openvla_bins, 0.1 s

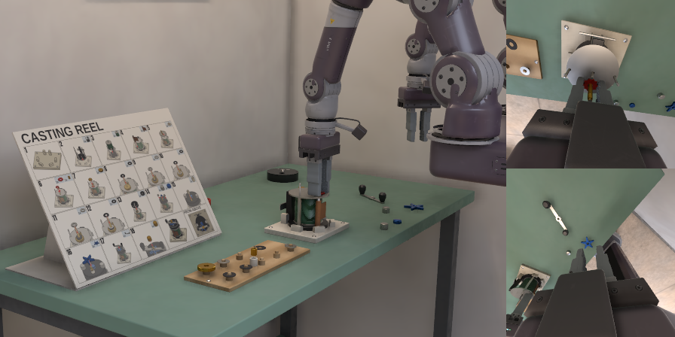R 410 -81 1953, -1 98 20, 98 -3 19, 23. L 143 43 1705, -1 98 21, 57 -17 81, 27. Base. Camera 1348, 1 -98 -21

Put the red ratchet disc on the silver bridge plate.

128 128 128 128 128 128 62 128 128 128 128 128 128 114 128 128 128
